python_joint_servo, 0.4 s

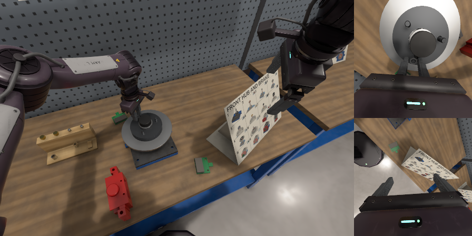R joints 154 52 -123 121 -82 27 -107, 445 -235 454, 29 0 -96, 94 -19 28, 110. L joints 97 14 -131 56 -59 27 -153, 623 182 141, 0 0 -100, -94 34 0, 25. Torso joints 864. Base. Head 0 50. Camera 134 -1 720, 63 0 -77, 0 -100 0
right.servo_j([2.691, 0.909, -2.139, 2.104, -1.432, 0.465, -1.863])
right.gripper.move(0.110)
left.servo_j([1.697, 0.243, -2.284, 0.978, -1.038, 0.467, -2.672])
left.gripper.move(0.025)
torso.move(0.864)
base.move(0.000, 0.000, 0.000)
head.move(-0.001, 0.879)

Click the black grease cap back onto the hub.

right.servo_j([2.692, 0.911, -2.139, 2.105, -1.433, 0.465, -1.862])
left.servo_j([1.700, 0.252, -2.279, 0.992, -1.035, 0.455, -2.663])
